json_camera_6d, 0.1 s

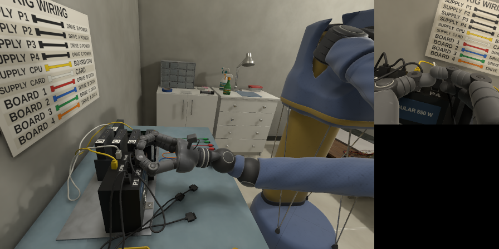R -141 69 463, -96 -16 -23, -9 -60 80, 0, tips 0 -13 158, 15 -2 157, -15 17 162. Base. Camera 1231, 7 -91 -41
{"arm": {"position": [-0.141, 0.069, 0.463], "rotation": [0.266, -0.786, -0.558, -0.086, -0.596, 0.798], "gripper": 0.000, "thumb": [0.000, -0.013, 0.158], "index": [0.015, -0.002, 0.157], "middle": [-0.015, 0.017, 0.162]}, "base": [0.000, 0.000, 0.000]}

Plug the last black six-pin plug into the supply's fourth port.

{"arm": {"position": [-0.143, 0.071, 0.464], "rotation": [0.277, -0.781, -0.560, -0.084, -0.600, 0.795], "gripper": 0.000, "thumb": [0.000, 0.000, 0.150], "index": [0.015, -0.008, 0.153], "middle": [-0.015, -0.001, 0.154]}, "base": [0.000, 0.000, 0.000]}
